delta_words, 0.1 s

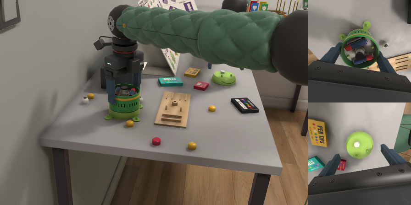R 280 412 1141, 0 100 -1, 100 0 3, 108. L -68 412 869, 0 100 0, 66 0 75, 89. Camera 474, 2 45 89, 100 -4 0

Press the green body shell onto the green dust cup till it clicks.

R right 0 L right 1 down 2 tipaway 0 close 10
